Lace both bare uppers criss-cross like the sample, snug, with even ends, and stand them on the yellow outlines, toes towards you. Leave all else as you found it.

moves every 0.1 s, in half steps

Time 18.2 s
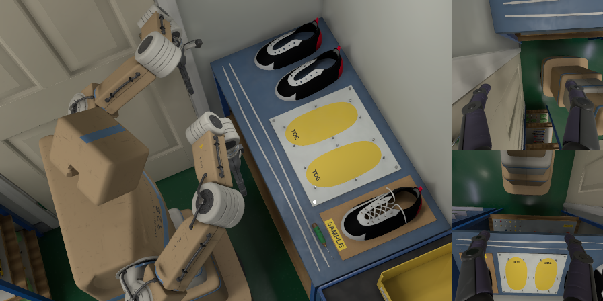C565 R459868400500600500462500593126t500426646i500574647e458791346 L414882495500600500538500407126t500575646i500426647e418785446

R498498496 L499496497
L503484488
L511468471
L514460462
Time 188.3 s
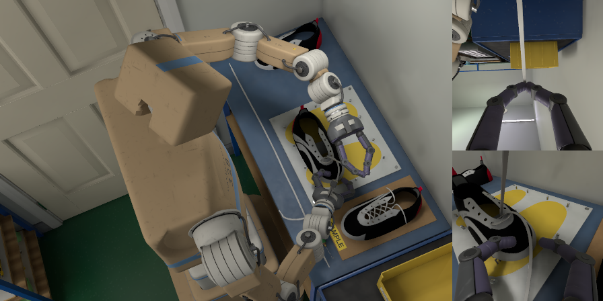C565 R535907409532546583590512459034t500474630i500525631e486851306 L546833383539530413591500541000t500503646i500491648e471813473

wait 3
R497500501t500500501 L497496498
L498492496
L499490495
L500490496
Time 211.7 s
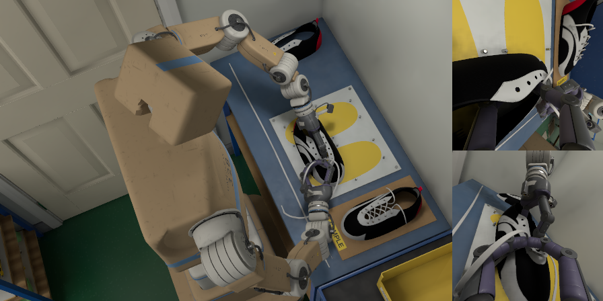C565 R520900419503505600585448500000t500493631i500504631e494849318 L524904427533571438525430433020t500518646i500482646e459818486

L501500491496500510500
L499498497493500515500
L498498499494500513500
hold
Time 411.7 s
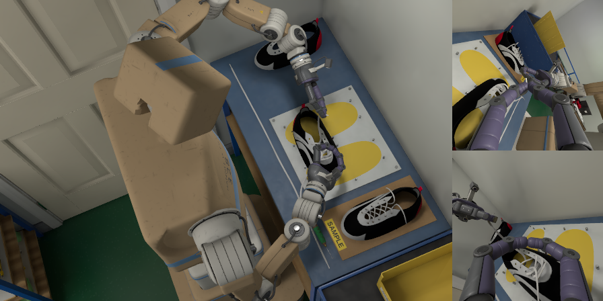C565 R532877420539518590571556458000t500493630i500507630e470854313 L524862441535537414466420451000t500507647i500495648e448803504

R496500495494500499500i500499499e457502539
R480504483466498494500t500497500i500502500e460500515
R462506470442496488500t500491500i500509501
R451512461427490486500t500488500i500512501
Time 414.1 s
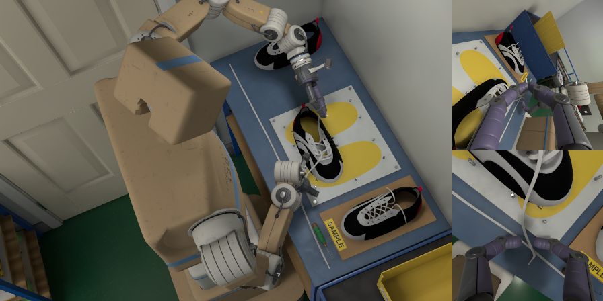C565 R507909399517597515583494444018t500483630i500517630e479853324 L524862441535537414466420451000t500507647i500495648e448803504

R496532491497520501500
R498522496
R498516499
R498508499
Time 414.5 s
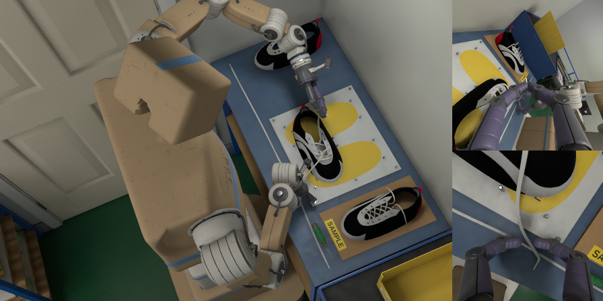C565 R507914398518598512577493437018t500483630i500517630e480852325 L524862441535537414466420451000t500507647i500495648e448803504

hold
Rt500499500
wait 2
R499500497
R499502497t500500501
R499502497
hold
R499502497
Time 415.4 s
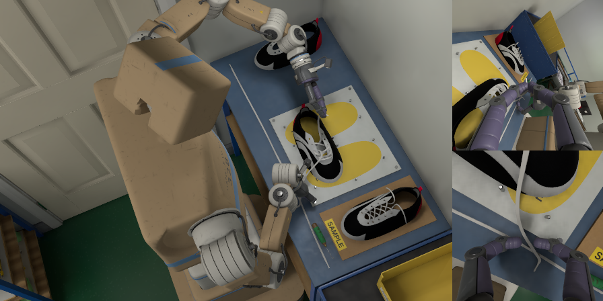C565 R507915398518598512578493437017t500483629i500517630e480852325 L524862441535537414466420451000t500507647i500495648e448803504

Rt500504501i500495500
hold
hold
Rt500503500i500495500
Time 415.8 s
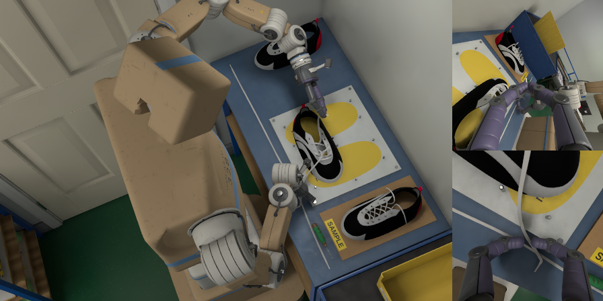C565 R507915398518598512578494437009t500487629i500512630e480852325 L524862441535537414466419451000t500507647i500495648e448803504

Ri500495500
Rt500503501
Rt500503501i500495500
Rt500503501i500495500
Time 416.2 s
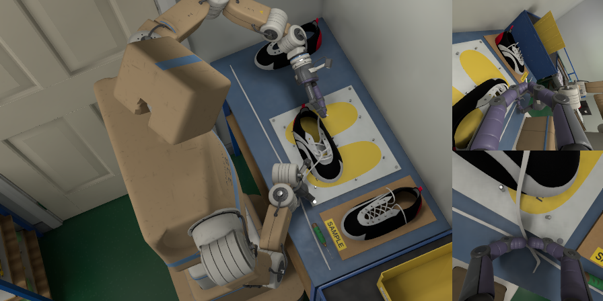C565 R507915398518598512578494437001t500490629i500508630e480852325 L524862441535537414466419451000t500507647i500495648e448803504

Rt500503501i500495500
Rt500503501i500495500
Rt500499501i500497500
R500502496t500501499i500495497
Rt500504498i500492495
Rt500506497i500491494
hold
hold
R500500496
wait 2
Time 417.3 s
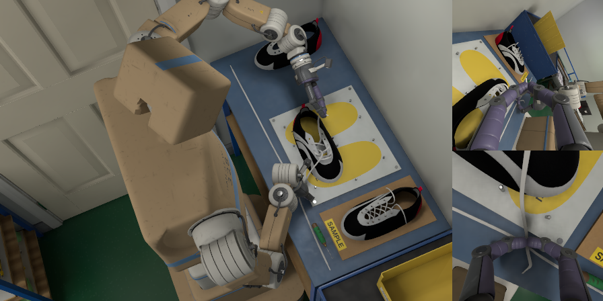C565 R507915398518598512578493437000t500492630i500505631e480852325 L524862441535537414466419451000t500507647i500495648e448803504

R500502496
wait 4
R499480497
R500462496
R499462497
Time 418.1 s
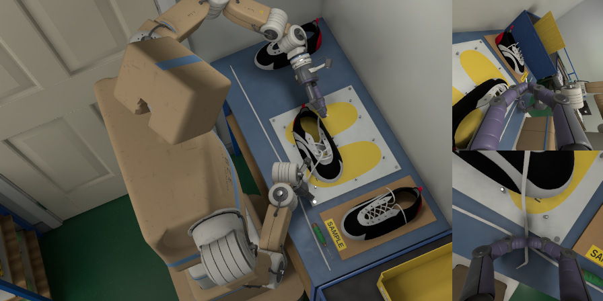C565 R507912398518598512578493437000t500492630i500505632e480853325 L524863441535537414466419451000t500507647i500495648e448803504

R499474497
R498486499
hold
hold
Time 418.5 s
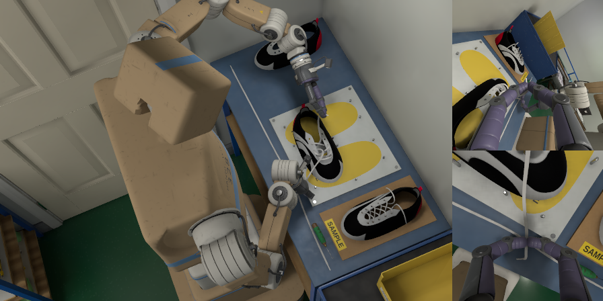C565 R507909398518598512578493437000t500492630i500505632e479853325 L524862441535537414466419451000t500507647i500495648e448803504

hold
R513468517530508490500
R529436537561516481500
R540422546578516480500
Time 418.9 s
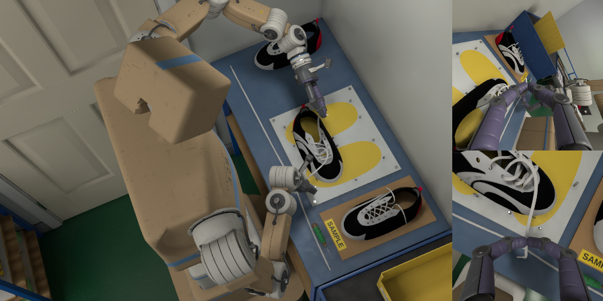C565 R511901404528589535573504432000t500492630i500505632e482853318 L524862441535537414466419451000t500507647i500495648e448803504

R547424545583512483500e536488419 L497498493
R555428545586506487500e519490430 L487502487498500499500
R560430544585502491500e507492443 L469512474498498496500
R566432542588502495500e500496465 L441528447496496495500
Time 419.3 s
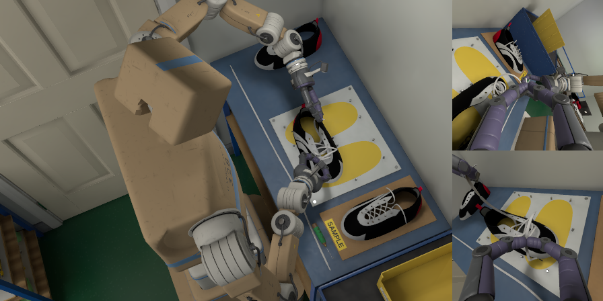C565 R521887413537559572571532438000t500492630i500505632e486851304 L521864439535536414465419452000t500507647i500495648e446805505

R562438536585502498500e500498493 L420542428495494497500
R546454524567502498500e498502508 L418556424493492503500
R528472512540502499500e499502513 L432564430494490513500
R511488505519502500500 L453572443495486527500
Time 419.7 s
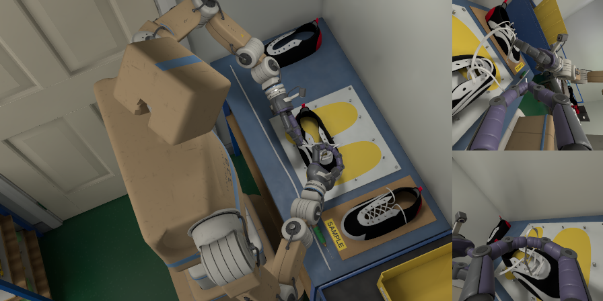C565 R532877419539520590571555457000t500492630i500505632e486851304 L505877424539535415473416453000t500507647i500495648e438814504

L466578451498482538500
L474580454500480542500
L483574455500480542500
L491566453502478543500
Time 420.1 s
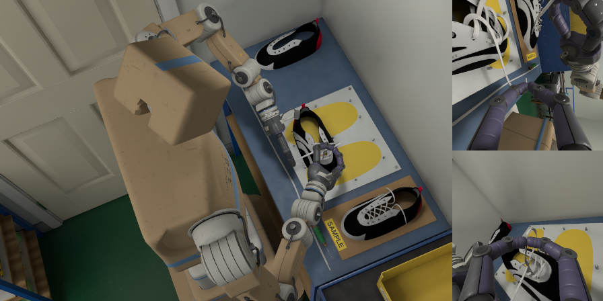C565 R532877419539519590571556458000t500492630i500505632e486851304 L501893415539545420505412453000t500507647i500495648e439823498

L499558452502480539500
L503552453502486527500
L509544459
L508528472502498504500t500493496i500511494
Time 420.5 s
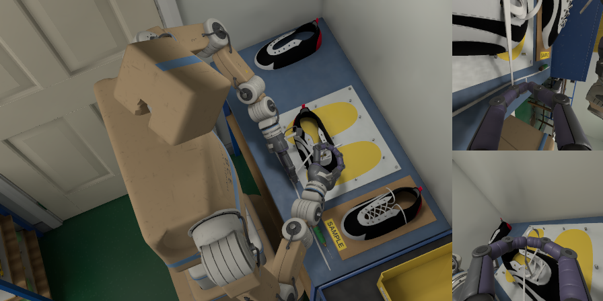C565 R532877419539519590571556457000t500492630i500505632e486851304 L502904406537552424523415453000t500507647i500495648e443830489

L504514486t500504499i500497498
Lt500512499i500487499
L498498496t500513500i500485500
L495490497t500510500i500486500
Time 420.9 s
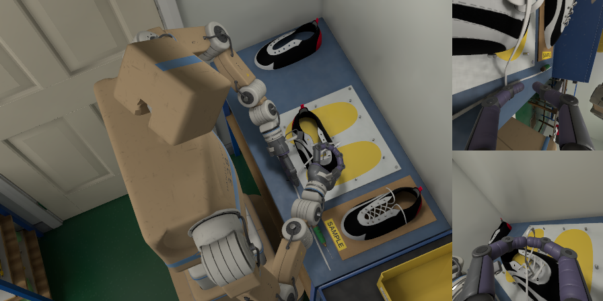C565 R532877419539519590571556458000t500492630i500505632e486851304 L502905405537553424524415452017t500518646i500484647e444831487

L489480498t500504500i500494500
L485462502
L485442509t500499500
L499422532501500503500i500501500
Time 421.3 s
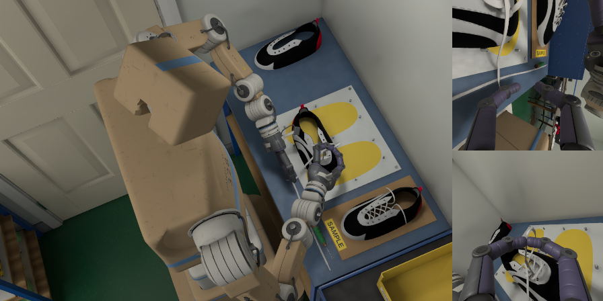C565 R532877419539519590571556458000t500492630i500505632e486851304 L500897406538553424524416452023t500520646i500480646e442828492

L516406554501500505500
L528406566504502509500
L530414563504502509500
L518446539
